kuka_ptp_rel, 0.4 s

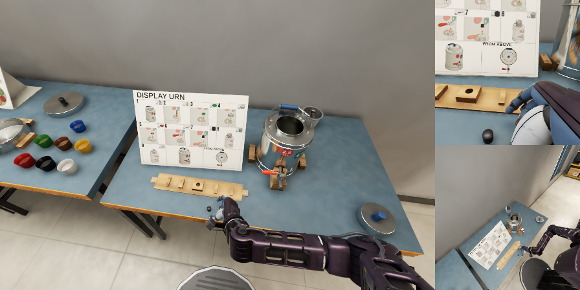R joints 34 29 -96 113 -20 -67 134, 357 54 38, 16 59 -79, 97 -26 0, 34, tips 12 7 105, 13 71 106, 6 37 63, -8 34 55, -18 32 50. Torso joints 760. Base. Camera 125 10 676, 62 10 -78, 15 -99 0

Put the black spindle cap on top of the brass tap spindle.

PTP_REL {A1 -1.30, A2 -3.71, A3 0.37, A4 -5.49, A5 -1.00, A6 0.91, A7 0.54}
GRIP(24.6)
SET_thumb({thumb_x 0.0, thumb_y 7.1, thumb_z 0.1})
SET_index({index_x 0.0, index_y -6.5, index_z 0.0})
